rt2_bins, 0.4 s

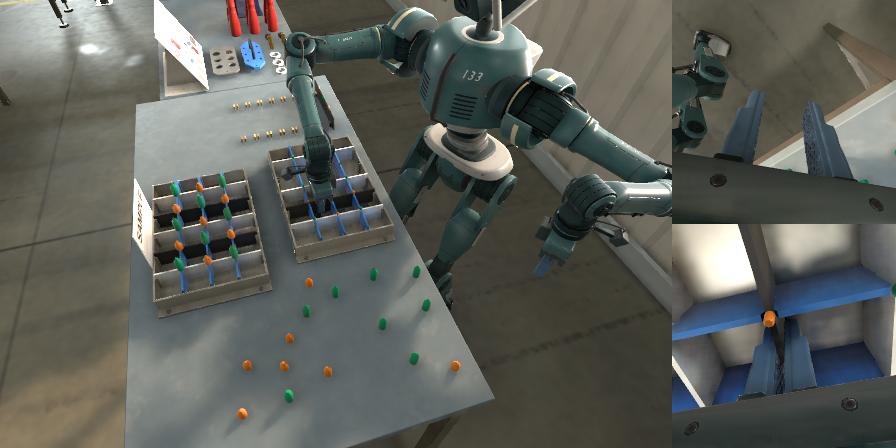R 469 -94 30, 0 0 -100, -38 -93 0, 4. L 275 445 175, 1 0 -100, 96 27 0, 32. Base. Camera 931 558 898, -40 -50 -76, -78 62 0

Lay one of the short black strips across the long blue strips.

0 128 128 129 129 127 128 221 128 128 128 128 128 128 181 128 128 128
